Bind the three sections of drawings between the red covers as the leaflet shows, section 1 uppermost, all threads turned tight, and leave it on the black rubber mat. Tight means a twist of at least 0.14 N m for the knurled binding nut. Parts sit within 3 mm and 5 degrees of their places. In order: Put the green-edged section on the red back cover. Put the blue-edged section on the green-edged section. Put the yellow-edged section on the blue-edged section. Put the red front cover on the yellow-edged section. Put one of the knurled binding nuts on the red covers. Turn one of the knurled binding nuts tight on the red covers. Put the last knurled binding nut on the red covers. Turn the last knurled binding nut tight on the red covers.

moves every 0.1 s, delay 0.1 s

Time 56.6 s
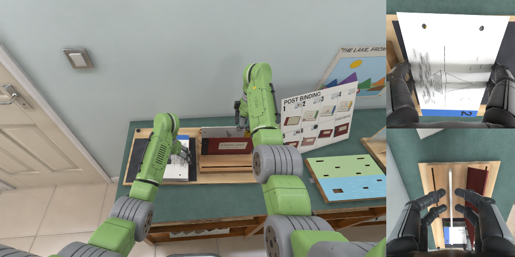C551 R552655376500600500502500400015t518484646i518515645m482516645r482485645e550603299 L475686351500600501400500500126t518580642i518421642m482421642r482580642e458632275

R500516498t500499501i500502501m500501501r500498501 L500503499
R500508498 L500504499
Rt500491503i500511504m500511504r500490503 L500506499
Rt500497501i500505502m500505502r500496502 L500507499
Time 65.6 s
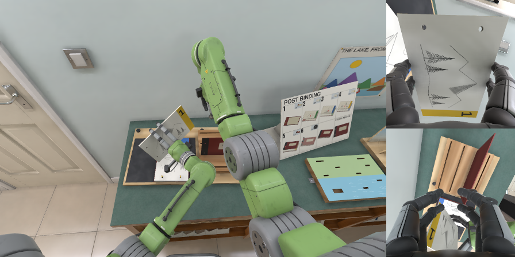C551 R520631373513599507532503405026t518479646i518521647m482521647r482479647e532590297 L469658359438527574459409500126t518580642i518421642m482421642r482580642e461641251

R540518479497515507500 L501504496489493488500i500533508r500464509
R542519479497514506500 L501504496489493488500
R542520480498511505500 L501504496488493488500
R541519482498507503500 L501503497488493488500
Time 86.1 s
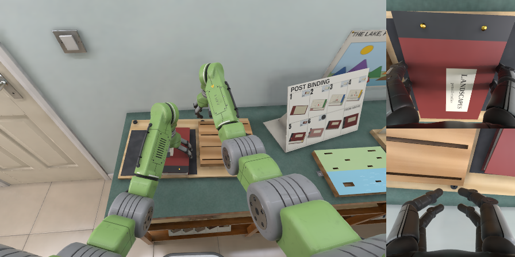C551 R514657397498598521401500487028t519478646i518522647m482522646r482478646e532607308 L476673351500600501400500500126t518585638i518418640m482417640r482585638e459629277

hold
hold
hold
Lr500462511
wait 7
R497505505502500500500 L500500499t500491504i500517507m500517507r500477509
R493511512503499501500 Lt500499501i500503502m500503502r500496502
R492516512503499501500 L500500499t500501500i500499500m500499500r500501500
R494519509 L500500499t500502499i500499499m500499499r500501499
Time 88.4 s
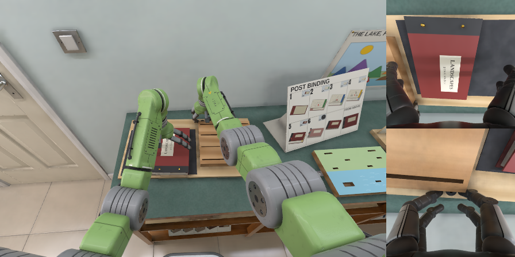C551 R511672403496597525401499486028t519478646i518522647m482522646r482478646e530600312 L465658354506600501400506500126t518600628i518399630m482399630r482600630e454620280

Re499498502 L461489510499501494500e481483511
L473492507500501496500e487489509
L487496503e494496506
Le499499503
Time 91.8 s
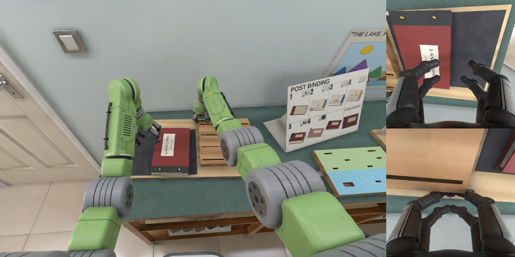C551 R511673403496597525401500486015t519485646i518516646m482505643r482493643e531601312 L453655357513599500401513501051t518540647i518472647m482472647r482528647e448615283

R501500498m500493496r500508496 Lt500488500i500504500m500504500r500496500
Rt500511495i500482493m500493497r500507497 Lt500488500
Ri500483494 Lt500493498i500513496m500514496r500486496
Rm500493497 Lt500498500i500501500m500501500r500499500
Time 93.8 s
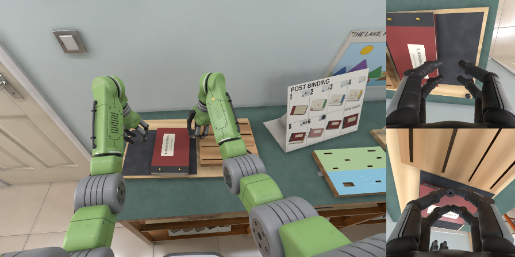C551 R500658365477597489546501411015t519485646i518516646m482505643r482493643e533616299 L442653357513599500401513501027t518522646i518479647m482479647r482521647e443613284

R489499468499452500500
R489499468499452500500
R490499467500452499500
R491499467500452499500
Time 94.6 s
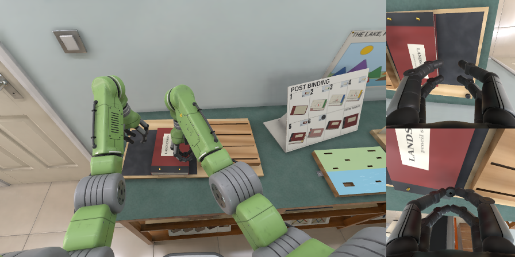C551 R492658337509597476594500534015t519485646i518516646m482505643r482493643e524605286 L442653357513599500401513501027t518522646i518479647m482479647r482521647e444613284

R493499475500465500500
R495500481499474500500
R498500489499484499500
R500500495t500510496i500486495m500496498r500504498
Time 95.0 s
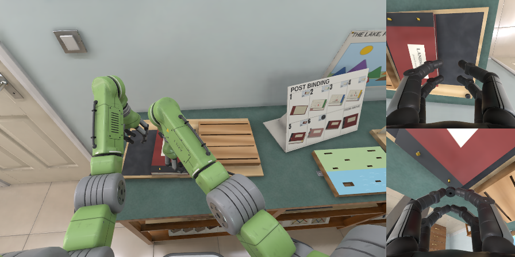C551 R489658328520597483566500575015t519485646i518516646m482505643r482493643e522602276 L442653358513599500401513501027t518522646i518479647m482479647r482521647e444613284

Rt500506498i500492498m500501501r500499501
Rt500505498i500493498m500502501r500498501
hold
R501499499m500501500r500499500
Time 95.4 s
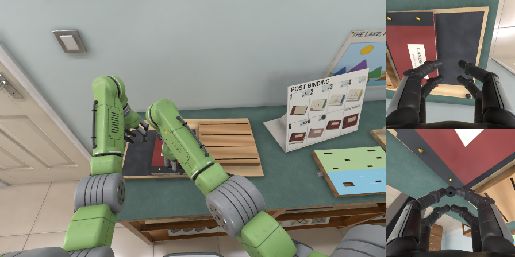C551 R489659328520596483565500576017t519484646i518517647m482507644r482491644e522602275 L442653357513599500401513501027t518522646i518479647m482479647r482521647e444613284

hold
R501499500 L501499498
hold
Rt500506498i500491497m500499500r500501500
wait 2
R500506500
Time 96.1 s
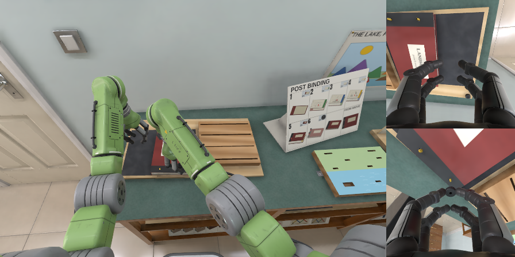C551 R489658328520596483565500576017t519484646i518517647m482507644r482491644e522602275 L442653357513599500401513501027t518522646i518479647m482479647r482521647e444613284

R498512501e498505503
R498513501e498502503
R500512500e500502502
R501508500t500505498i501492497m500501500r500499500e500502501 L501499499
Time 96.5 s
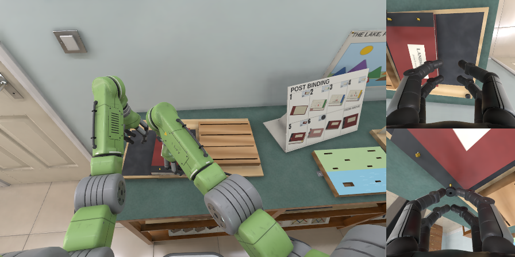C551 R488664329520596483565500576017t519484646i518517647m482507644r482491644e521603276 L442653357513599500401513501027t518522646i518479647m482479647r482521647e444613284

R501505499e500502501
R501503499e500501501
R501503499t500506498e500501501
R501502499500500501500i501491497m500499499r500502499
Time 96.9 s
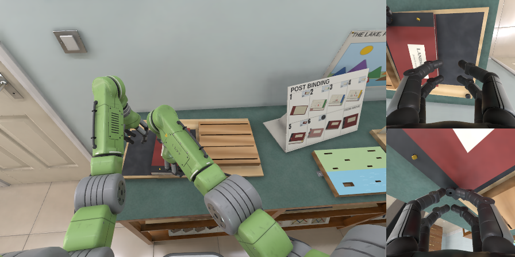C551 R488666329520596483565500576017t519484646i518517647m482508644r482491644e521604276 L442653357513599500401513501027t518522646i518479647m482479647r482521647e444613284

R501501499t500508498i501489497m500497499r500503499
R501501498t500507498i501490497m500498500
Ri501490497m500499500r500501500
Rt500507497i501489496m500498499r500502499
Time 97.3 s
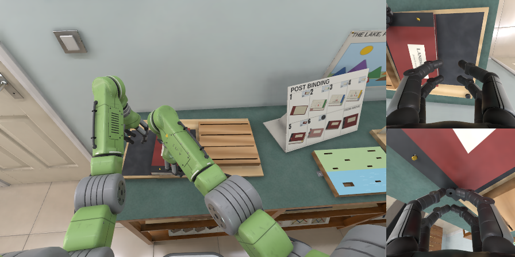C551 R488666329519597483565500576016t519485646i518517647m482506643r482492643e521605276 L442653357513599500401513501027t518522646i518479647m482479647r482521647e444613284

hold
Rt500506498i501491497
R501501499500499500500t500502499i500497499m500499500r500501500
Rt500499500i500501500m500501500r500499500
R502500499500498500500t500499500i500501500m500502500r500498500
Rt500498500i500502500m500503500r500497500
R501500499500498500500t500498500i500502500m500503500r500497500
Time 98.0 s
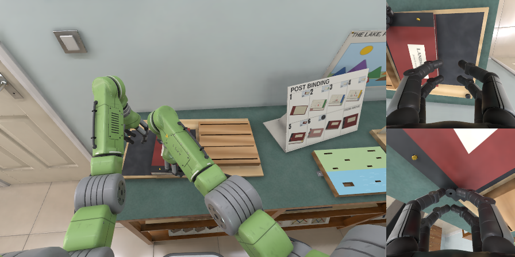C551 R488667329520597484564500577019t519483646i518518647m482507644r482491644e521605276 L442653357513599500401513501027t518522646i518479647m482479647r482521647e444613284

R501500499500498500500t500495500i500505500m500508501r500493501
R502500499502497502500i500503500m500510502r500492502
R502500498504496505500t500498500i500501500m500510502r500492502e509504490
R503499498505494508500r500494502
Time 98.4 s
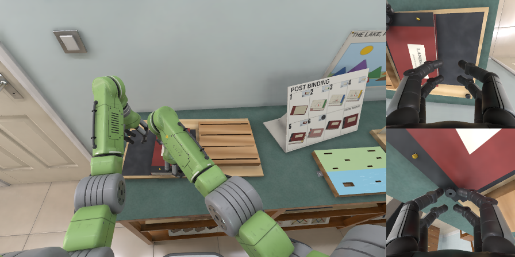C551 R489667329519597485561500579027t519478647i518522647m482514644r482485644e522605275 L442653357513599500401513501027t518522646i518479647m482479647r482521647e444613284

R504500498506493509500m500504501e515506484 Le500501501
R503500498505494508500m500502501
R502499499504495506500
Rr500499500
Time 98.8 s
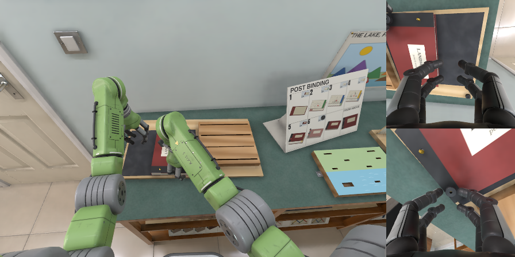C551 R489668329508599494554501584027t519478647i518521647m482521646r482479646e528608269 L442653357513599500401513501027t518522646i518479647m482479647r482521647e444614284

R501500499501499501500
hold
hold
Rt500503500i500497500m500497500r500502500
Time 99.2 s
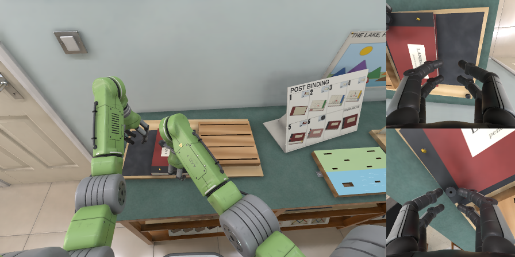C551 R489668329505600497551500586027t519478647i518521647m482521647r482479646e529609267 L442653357513599500401513501027t518522646i518479647m482479647r482521647e444614284

Rt500505500i500495500m500495500r500505500
Rt500505500i500495500m500495500
R500499500t500505500i500495500m500495500r500505500
Rt500502499i500495498m500496499r500504499
Rt500512494i500480491m500482492r500517492
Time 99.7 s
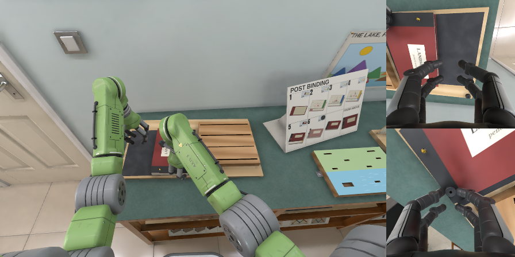C551 R489668329505600496551500586018t519483647i518518647m482515647r482484646e529609267 L442653357513599500401513501027t518522646i518479647m482479647r482521647e444614284

R500500498500502500500t500521489i500468483m500471484r500528484 L502500499
R499499497500511500500t500522489i500468483m500475485r500525486 L508508499
R498499496500523500500t500522490i500467483m500480489 L515517499
R497499495500538500500 L522525499
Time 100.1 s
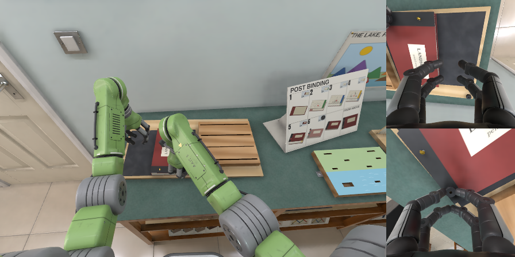C551 R489668329505600496558500582015t519485645i518516646m482505642r482494641e529610267 L444655357513599500401513501027t518522646i518479647m482479647r482521647e444615284

R495499495500549500500r500520490 L525529499
R493499496500554500500t500521490i500468483m500481489r500519490 L519527498
R493499497500555500500t500520491i500470485m500483490r500518491 L510520499
R493499499501554500500t500518492i500472486m500484492r500516492 L504511499
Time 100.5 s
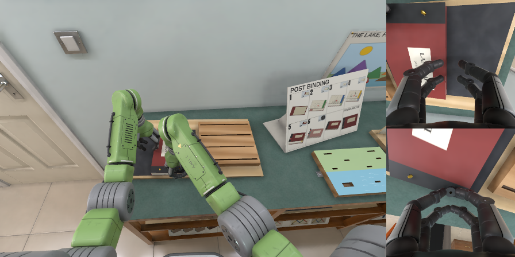C551 R486668327502600493596500527015t519485646i518516646m482505642r482494642e528613267 L453667357512599499401512501027t518522646i518479647m482479647r482521647e448622282

R493499501501554500500i500473487m500486492r500515492
R493499502500555501500t500517492i500475488m500487493r500513493 Li500499500m500499500
R494499504500555501500t500516493i500476489m500488494r500512494
R495499505500555500500
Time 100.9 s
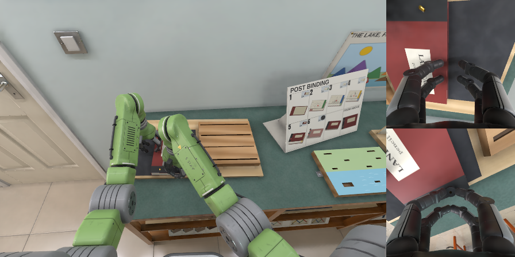C551 R482668328496600495579500438015t519485646i518516646m482505642r482494642e528620268 L454670358513599500401513501027t518522646i518479646m482479646r482521647e448624282

R496499506500555500500t500515494i500477490r500511495
R498499506500555500500m500489494 Li500498501
R500499507500554500500 Lm500498501
R501500507500554500500t500515494i500479491m500490495r500510495
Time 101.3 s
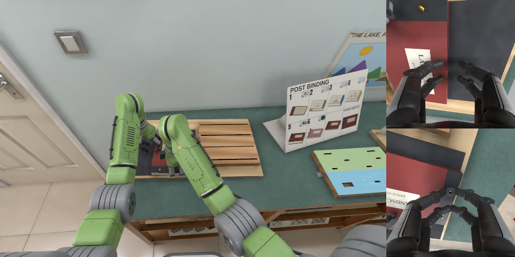C551 R481668331494600499517500401015t519485646i518516646m482505642r482494642e527623269 L453670358513599500401513501027t518522646i518479646m482479646r482521647e448624282

R503499507500555500500t500514494i500480492m500491496r500509496
R505499506500555500500m500492496
R506500505500555500500t500513494i500481492r500508496
R507500504500555500500m500493496
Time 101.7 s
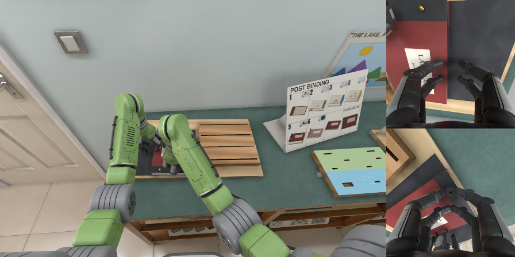C551 R482668334495600504439500421016t519485646i518516646m482505643r482494643e527627270 L453670358513599500401513501027t518522646i518478646m482478647r482521647e448624282

R508499502500555500500t500512495r500507497
R508499501500554500500 Li500498501
R508500499500554500500t500514494i500480491m500491496r500509496
R508500497500555500500
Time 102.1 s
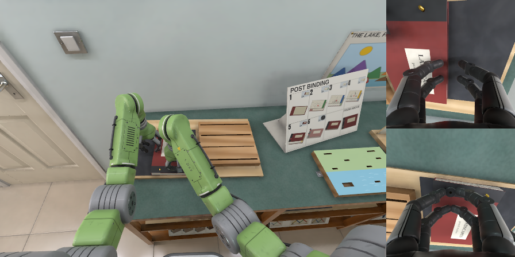C551 R485668336500600506400500492016t519485646i518516646m482506643r482494643e526629271 L453670358513599500401513501027t518522646i518478646m482478647r482521647e448624282

R508499496500555500500
R507499495500554500500
R506500493500554500500
R505500492500555500500
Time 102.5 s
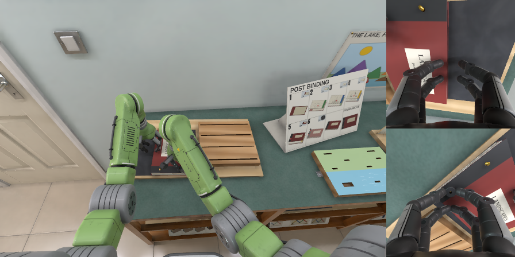C551 R488668335505600505427500569015t519485646i518516646m482506643r482494643e526631271 L453670358513599500401513501027t518522646i518478647m482478647r482521647e448623282

R503500492500554500500 Lm500498500
R502499492500548500500
R501499493499540500500 Li500497501
R500500495499529500500 Lm500501500
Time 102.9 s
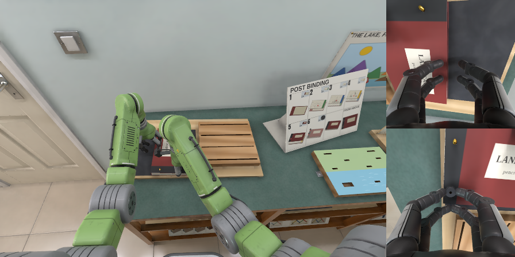C551 R490668331507600500499500600015t519485646i518516646m482506643r482494643e526631271 L453670358513599500401513501027t518522646i518478647m482477647r482521647e448623282

R500500496500519500500
R500499497501510500500
hold
R501500499
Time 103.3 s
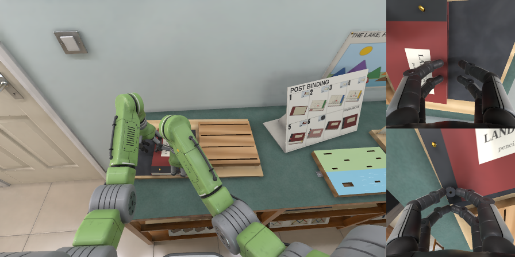C551 R489668330506600498531500595015t519485646i518516646m482506643r482494643e527630270 L453670358513599500401513501027t518522646i518478647m482477647r482521647e448623282

Lm500501500
Rt500510496i500484494m500492497r500507497
Rt500504499i500494498m500497499r500502499
R501499499t500499500i500501500m500501500r500499500 Lm500501500
R501499499500499500500t500499500i500501500m500501500r500499500 Li500496501
R501498500500495500500t500498500i500501500m500502500r500499500
R501496501500486500500t500498500i500502500m500502500r500498500 Lm500501500
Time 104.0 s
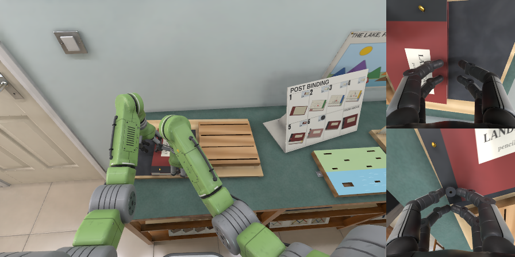C551 R490668330506600498530500595019t519483646i518518647m482507643r482492643e527630270 L453670358513599500401513501027t518522646i518478647m482478647r482521647e448623282

R501494503500476500500t500496500i500504500m500507501r500493501
R501493505500461500500m500510502r500490502 Lm500501500
R500494507500449500500i500502500m500510502r500490503
R498496507500444500500t500499500m500508502r500493502
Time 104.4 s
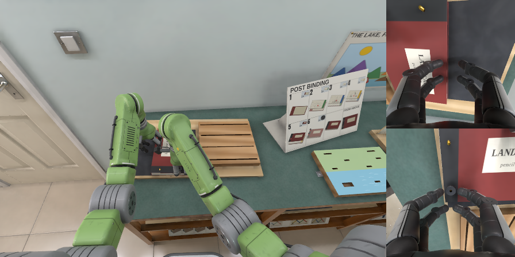C551 R490666332507600500493500600026t519480646i518522647m482513644r482487644e527628270 L453670358513599500401513501028t518522646i518477647m482478647r482521647e448623282

R496498507500443500500t500499500r500495501 Li500498501
R495499506500442500500m500503501r500497501
R494499504500443500500
R493500502500443500500
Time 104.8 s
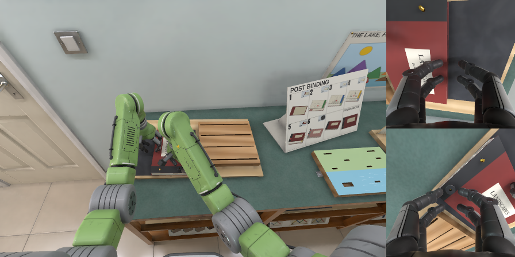C551 R488665335504600505419501559028t519478646i518522647m482521646r482479646e526626271 L453670358513599500401513501028t518522646i518477647m482478647r482521647e448623282

R492500500500442500500
R492499499500443501500
R493499497500443501500 Li500498500
R494499495501443500500
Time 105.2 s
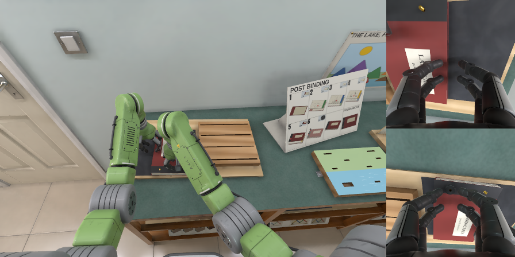C551 R484665336499600506403500475028t519478646i518522647m482521646r482478647e527624270 L453670358513599500401513501028t518522646i518477647m482478647r482521647e448623282

R494500494501443500500
R495499493500442500500
R497499491500443500500 Li500500501
R499499491500443500500
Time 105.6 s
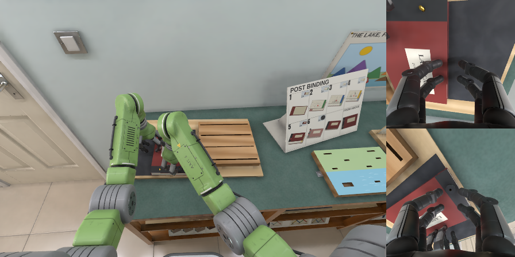C551 R481665333495600503457500410028t519478646i518522647m482521646r482478647e527621269 L454670358513599500401513501029t518522646i518476647m482478646r482521647e448624282

R501500491500442500500
R503500492500443500500 Li500501500
R504500492500443500500 Lm500499500
R506499493500442500500
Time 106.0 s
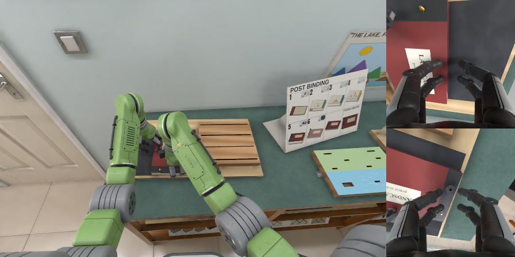C551 R481665330494600497542500409028t519478646i518522647m482521646r482478647e528617268 L454670358513599500401513501029t518522646i518477647m482479647r482521647e448623282

R507499494500442500500 Li500501500
R508499495500443500500
R508499497500443500500 Li500502500
R509501499500443500500
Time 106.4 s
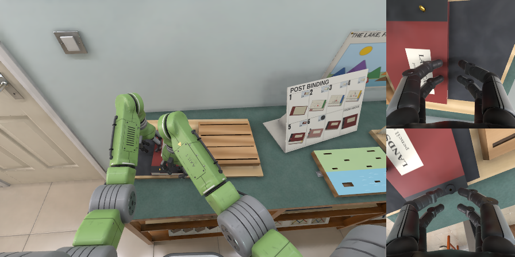C551 R484665327498600494597500475028t519478646i518522647m482521646r482478647e528612267 L454670358513599500401513501029t518522646i518477647m482478646r482521647e448623282

R509501501500444500500
R507503502500450500500 Li500502500
R505505502500459500500
R504506502500471500500 Li500503500
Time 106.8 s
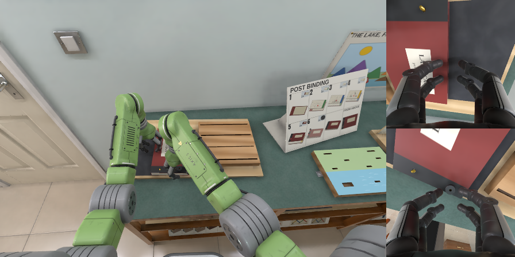C551 R488666328504600495580500560028t519478646i518522647m482521646r482478647e529607267 L454670358513599500401513501028t518522646i518477647m482478647r482521647e448623282

R503505501500481500500
R501504500500490500500
R500505499
hold
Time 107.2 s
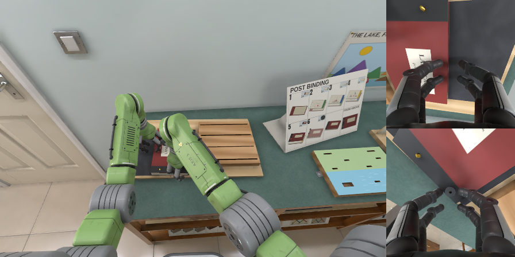C551 R489669328505600495563500578028t519478646i518522647m482521646r482478647e529607267 L454670358513599500401513501028t518522646i518477647m482478647r482521647e448623282

hold
R500500498t500502500i500498500m500498500r500503500
R500497498t500504500i500496500m500495500r500505500
R500497499t500504500r500505500 Li500502499
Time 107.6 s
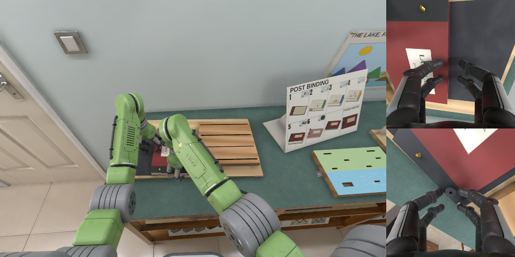C551 R489668328505600496562500578024t519480646i518520646m482520646r482480647e529607267 L454670358513599500401513501028t518522646i518478647m482478647r482521647e448623282

Rt500504500i500496500m500495500r500505500
Rt500504500i500496500m500496500r500504500
Rt500502500i500496499m500496499r500504499
Rt500512495i500481492m500483492r500518492 Li500500501
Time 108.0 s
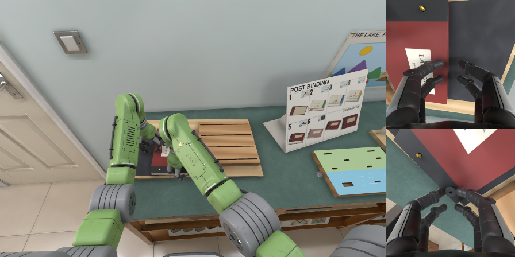C551 R489668328505600495563500578019t519484647i518518647m482515646r482485647e529607267 L454670358513599500401513501026t518522646i518479646m482477646r482521647e448624282

R500499499500502500500t500521489i500469484m500471484r500529483 Li500499501m500501500
R499499498500511500500i500469484r500525485
R497499497501523500500t500520491i500471486m500481490r500519490 Li500498500
R495499496501538500500t500518492i500472487m500483491r500518491
